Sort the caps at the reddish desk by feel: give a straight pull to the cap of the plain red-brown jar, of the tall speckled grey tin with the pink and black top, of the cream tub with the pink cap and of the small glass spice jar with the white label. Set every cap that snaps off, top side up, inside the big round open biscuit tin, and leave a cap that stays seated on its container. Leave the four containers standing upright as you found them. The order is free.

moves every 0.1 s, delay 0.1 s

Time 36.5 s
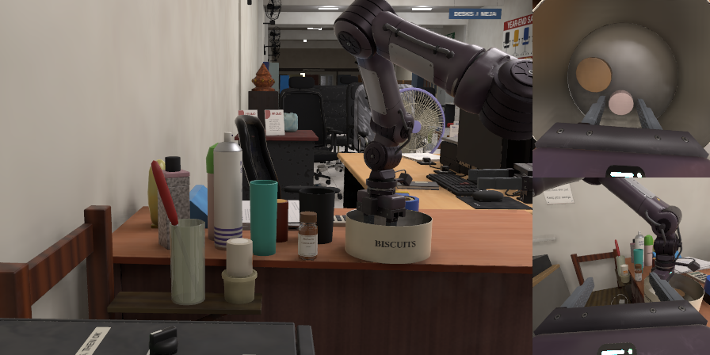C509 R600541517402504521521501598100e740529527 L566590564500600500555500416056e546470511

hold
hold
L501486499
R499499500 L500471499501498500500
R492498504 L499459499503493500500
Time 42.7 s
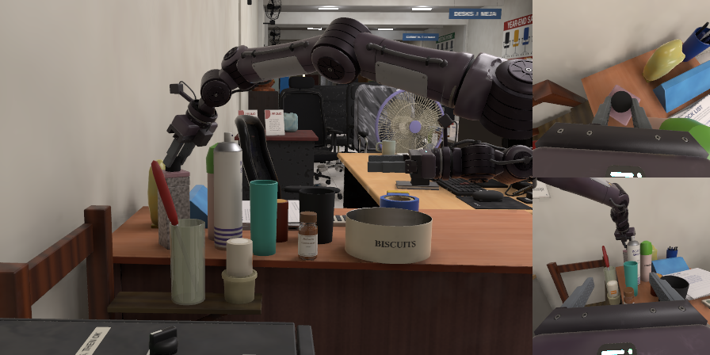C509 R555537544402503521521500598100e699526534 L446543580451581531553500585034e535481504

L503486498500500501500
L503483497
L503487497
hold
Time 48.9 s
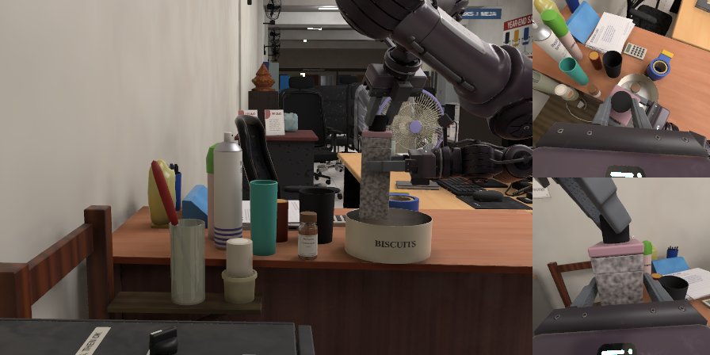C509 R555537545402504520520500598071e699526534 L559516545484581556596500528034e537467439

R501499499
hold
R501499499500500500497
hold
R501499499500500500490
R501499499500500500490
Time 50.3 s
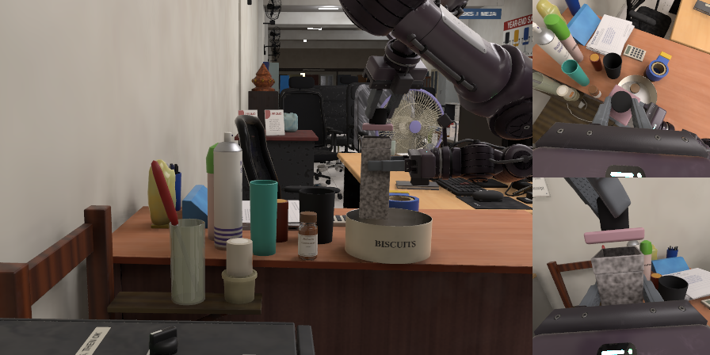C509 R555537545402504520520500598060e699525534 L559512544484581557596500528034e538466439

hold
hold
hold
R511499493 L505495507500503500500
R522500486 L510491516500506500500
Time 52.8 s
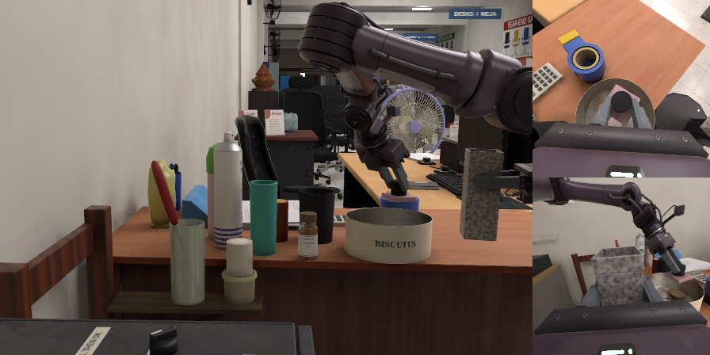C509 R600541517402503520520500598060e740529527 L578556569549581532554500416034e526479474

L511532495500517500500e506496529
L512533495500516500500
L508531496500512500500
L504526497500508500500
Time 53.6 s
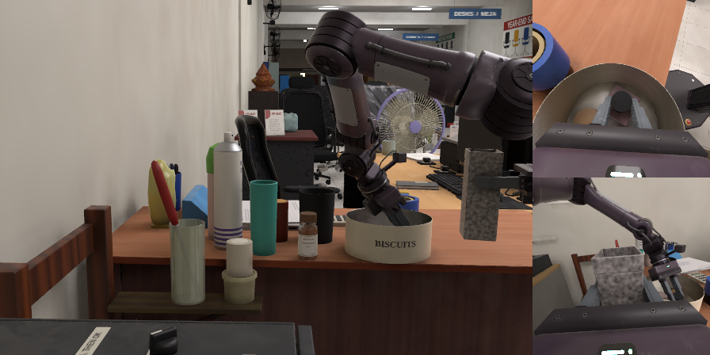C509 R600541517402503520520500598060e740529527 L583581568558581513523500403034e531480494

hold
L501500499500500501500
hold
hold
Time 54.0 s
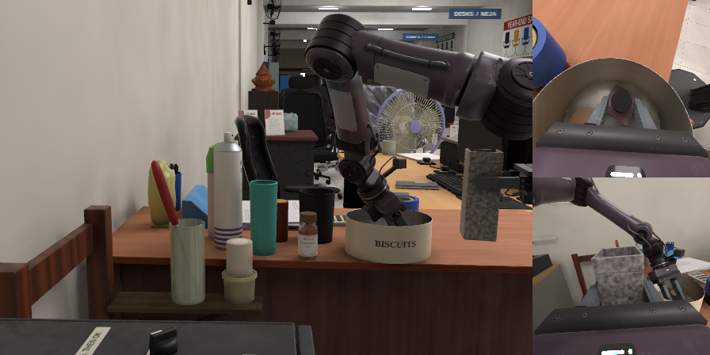C509 R600541517402503520520500598060e740529527 L583584567557581514523500403047e531481495

hold
hold
L500499499
L499499499
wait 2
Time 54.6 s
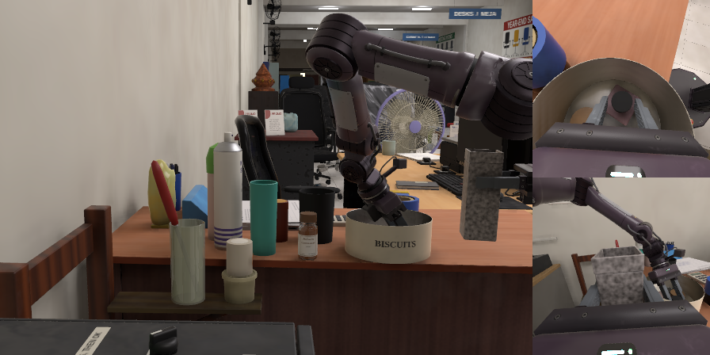C509 R600541517402503520520500598060e740529527 L583584567557581513523500403047e531480495

hold
L501488498
L501475498500499500500
L501464499501495499500
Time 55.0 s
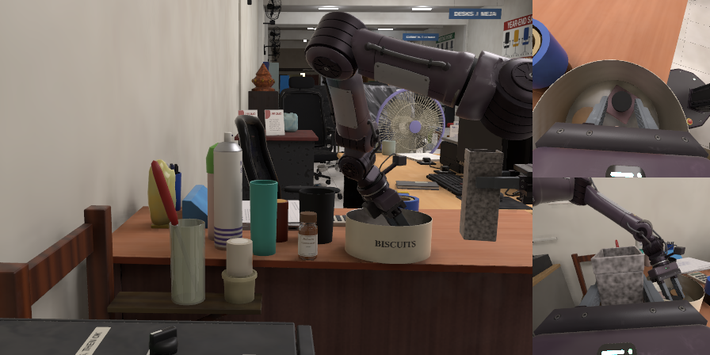C509 R600541517402503520520500598060e740529527 L583581567557581514523500403047e531480494

L499459500501491499537
L497459499500488500500
L496462497500487500500
R499499501 L496463497501488499500e495505474
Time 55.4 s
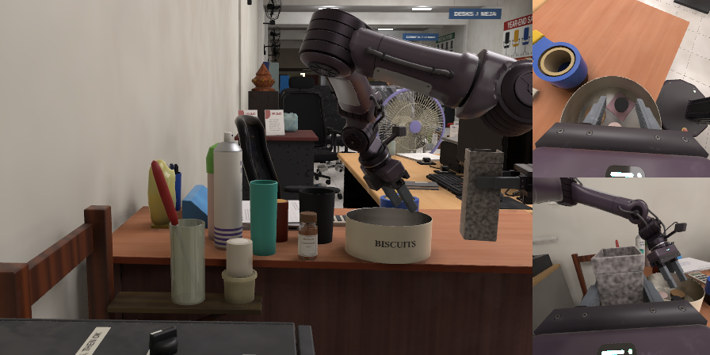C509 R600541517402503520520500598060e740529527 L582563568555580523538501407060e527480482

R492498505 L495461497501487499500e501489475
R484497509 L494459497501484499500e505480474
R474496515 L493457497501483499500e504486472
R465496520 L492455496501482498500e504492473
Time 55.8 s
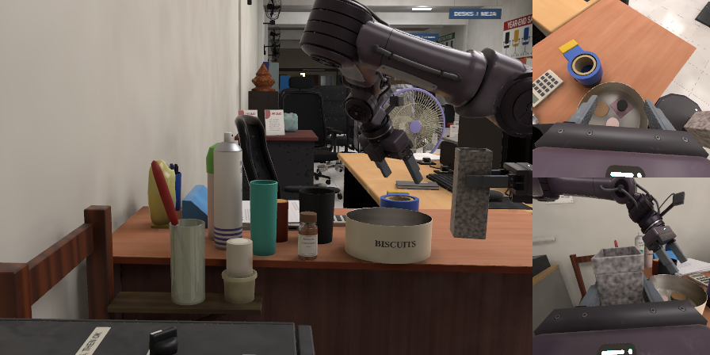C509 R595540520402503520520500598060e736529529 L579546567549579537558502418084e527477469

R460495523500501500500 L490456494501482498500
R458494524 L489457492501482499500
R459495525 L488458487501482499500
R460495525 L485461482502482499500
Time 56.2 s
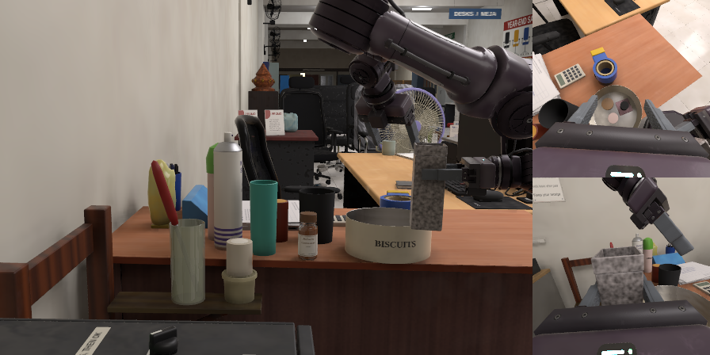C509 R576539531402503520520500598060e721528533 L574527564539577550578501438084e530472455

R461494523 L482467475502482499500
R463494522 L478474467501482499500
R471496517 L477491464501482499500
R481497511 L479510464501483499500e513526460
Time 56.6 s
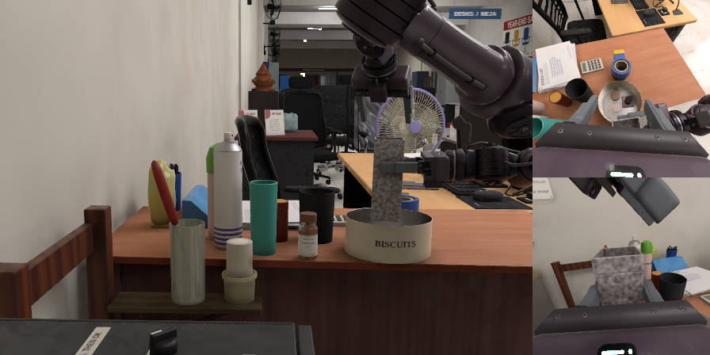C509 R559537542402503520520500598060e704527534 L564514553524575562593501463084e537470436

R491497507 L487522475501487499500e501536477
L495527490500492499500e494526494
L500524499
R502499500500500500500 L502517500
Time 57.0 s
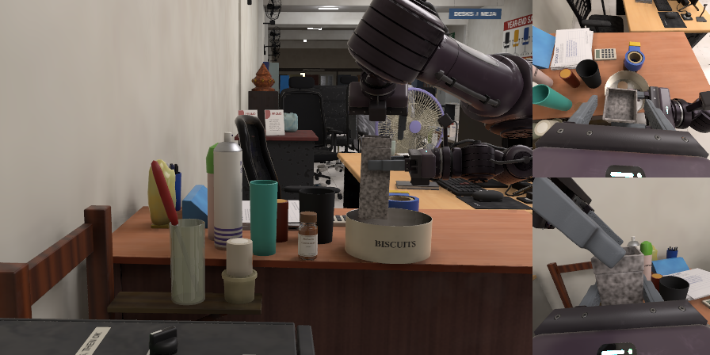C509 R555537545402503521521500598060e699527534 L559524544514574565598499480084e539482424

L502508498
hold
hold
L501499499501500500460
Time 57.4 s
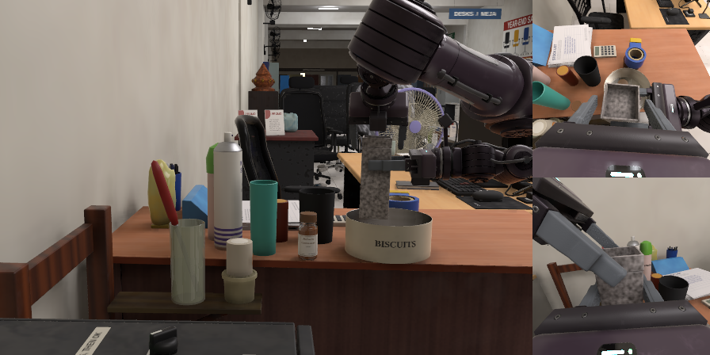C509 R555537545402503520520500598060e699526534 L559528544514575565598499479084e539483424

R501499499 L501499500501500500460
L501499499500500501460
L501499499
L501499499500500500500
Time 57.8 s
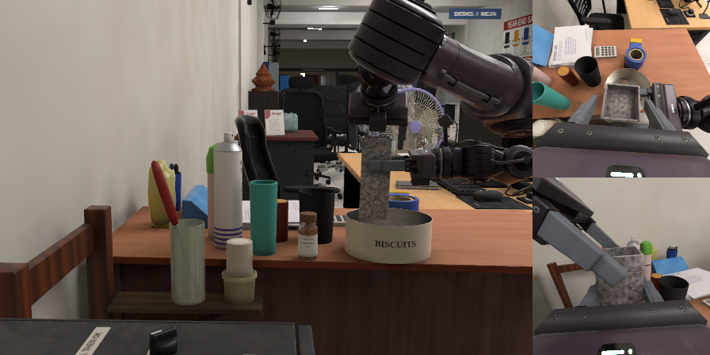C509 R555537545402503520520500598060e699526534 L559528544514574565598500480082e540483424

L501499499500500500460
L501499499500500500460
L502499499500500500490
L502499499500500500490
L502499499500500500490
hold
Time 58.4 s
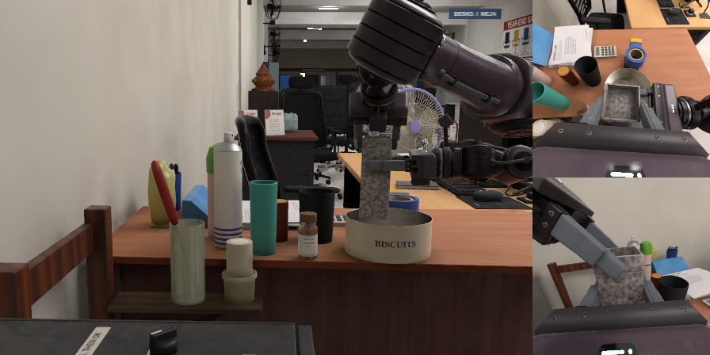C509 R555537545402503520520500598060e699526534 L559528544514574565598500480060e539483424

hold
hold
hold
R501498499500500500515
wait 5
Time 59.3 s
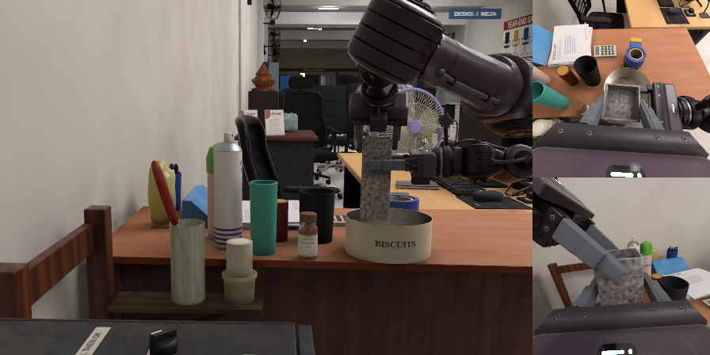C509 R555536545402503520520500598075e699526534 L559528544514575565598500480060e539483424

R501500499500500500525 L497496499
L488492501501499500500
L476488503501498500500
L465484503500497500500
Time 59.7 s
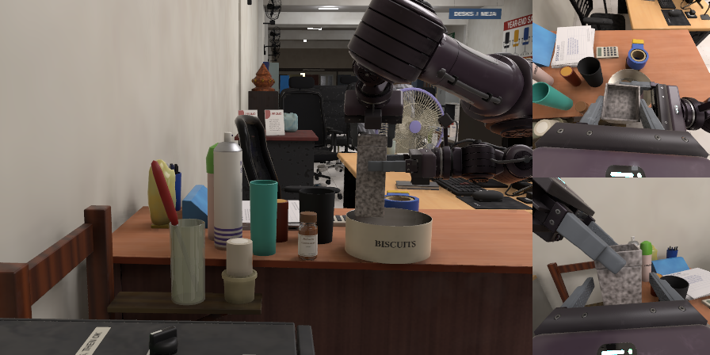C509 R555537545402503520520500598100e699526534 L555526545513574566598500481060e539483424

L456484502500495500500
L451488500501494500500
L449492496501494501500
L449495492500493501500
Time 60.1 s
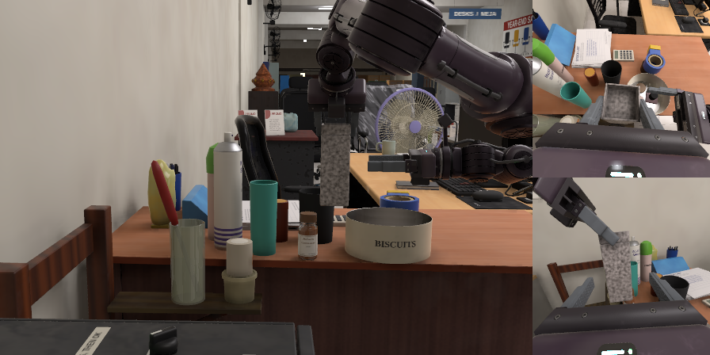C509 R555537545402503520520501598100e699526534 L535521546509574566599499488060e539480425

L449497491500492500500
L448499490500492500500
L448500491501492500500
L449500493501492500500
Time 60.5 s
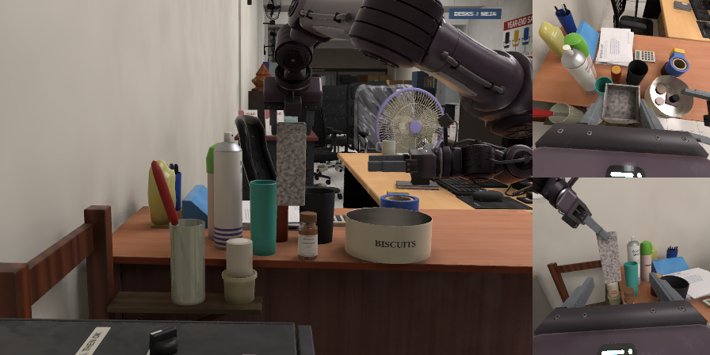C509 R555537545402503520520500598100e699526534 L511521543501574567600499499060e540478426

L449500496500492501500
L449500501500492501500
L449500508500491500500
L451500515500491500500
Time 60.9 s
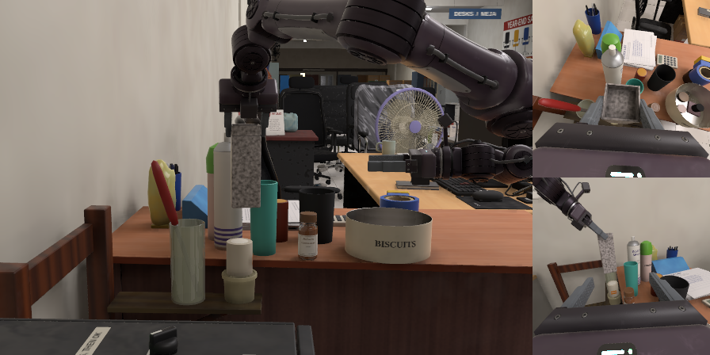C509 R555537545402503520520500598100e699526534 L487522543493574567599499511060e536477432

L453500522501492501500
L457502527501492501500
L464504528501492500500
L474505525501494500500
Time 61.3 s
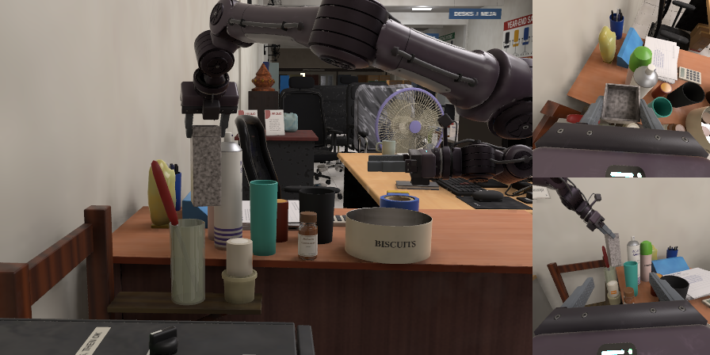C509 R555537545402503520520500598100e699526534 L468523552486574566598499522060e529478449

L481505521501496501500
L484504518500496501500
L486506518500496500500
L487509517501496500500
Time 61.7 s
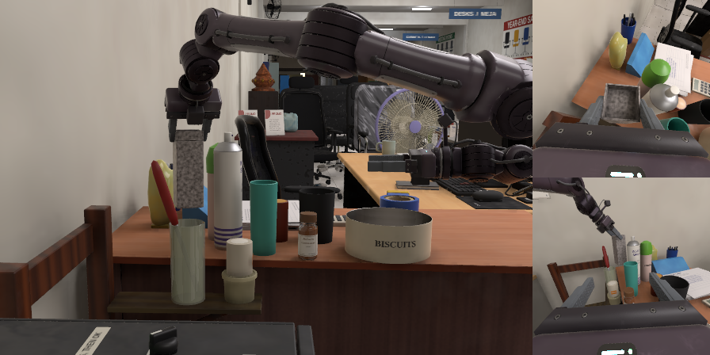C509 R555537545402503520520500598100e699526534 L456527564480574564595500530060e526481464

L488510517501496500500
L489510517501496500500e504494530
L490513518501497500500e505496530
L492519519500497501500e505501532
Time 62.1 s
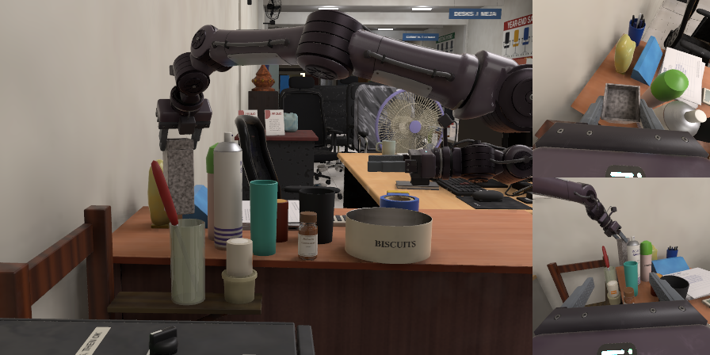C509 R555537545402503520520500598100e699526534 L450533572477574563593499536060e526480476

L492525518500496501500e505506531
L496526512501497500500
L499525506501498500500
L501520501501498500500
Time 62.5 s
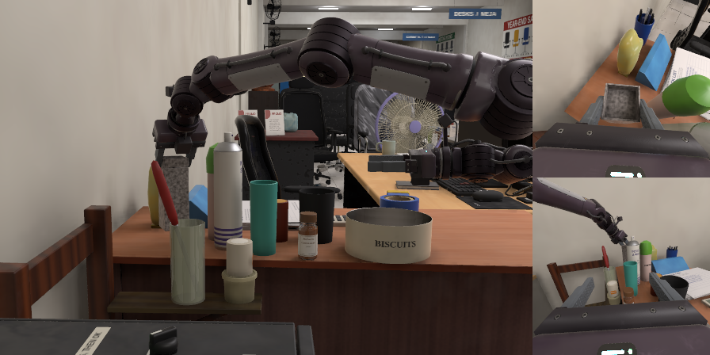C509 R555537545402503520520501598100e699526534 L446545579474574562592499540060e528483488

L503516498500499500500
L504511498
L504508498
L504506498
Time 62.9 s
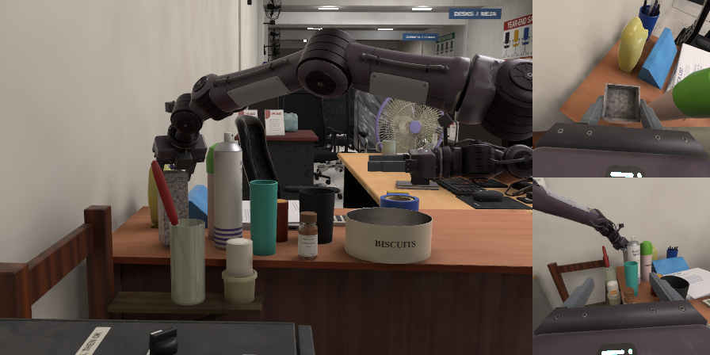C509 R555537545402503520520500598100e699526534 L445553580473574562591499541060e528487489

L503504497
L503501497
hold
hold
L503500498500500500518
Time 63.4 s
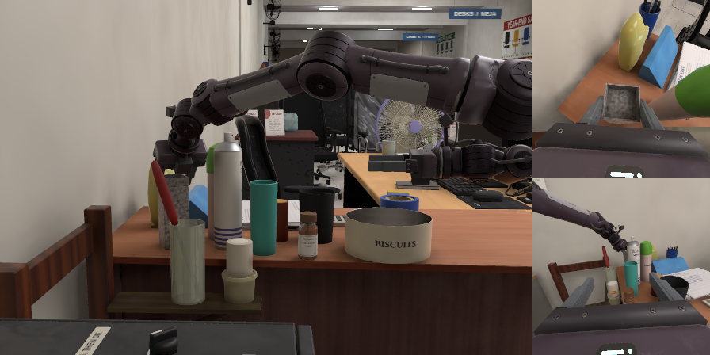C509 R555537545402503520520500598100e699526534 L446555580473574562591499541060e527488490

hold
hold
hold
hold
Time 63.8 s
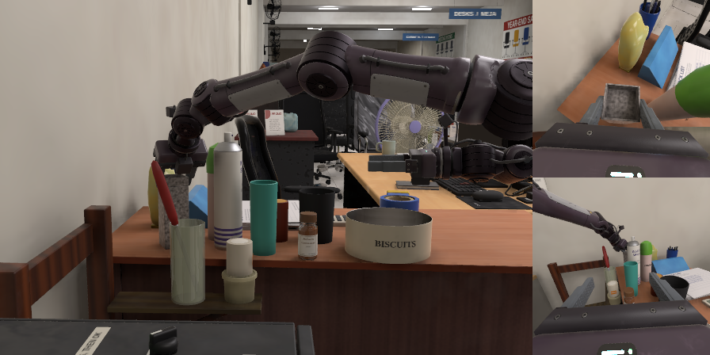C509 R555537545402503520520500598100e699526534 L446555580473574562591499541067e527488490

L502498497
L502495497
L503484497
L503472497500500500522
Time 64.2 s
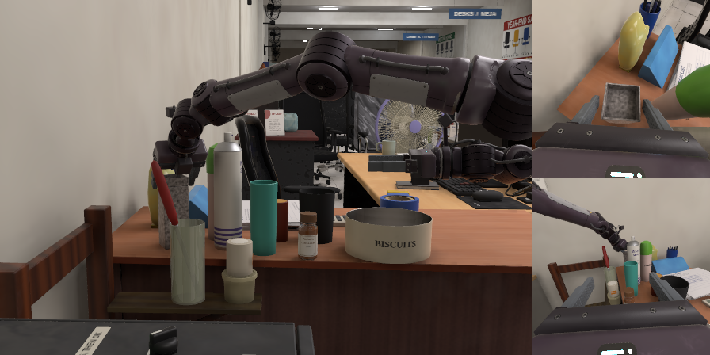C509 R555537545402503520520500598100e699526534 L446554580473574562591499541078e527488490

L502461494
L503455490
L508453485
L512456481
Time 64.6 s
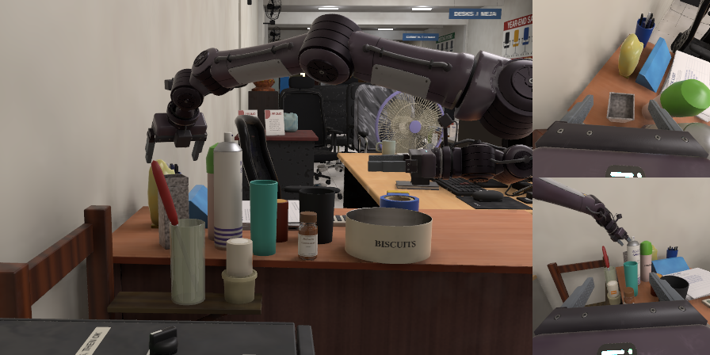C509 R555537545402503520520501598100e699526534 L446537578473574562591499541100e528481487

L511463484
L507474489
L504487494
hold
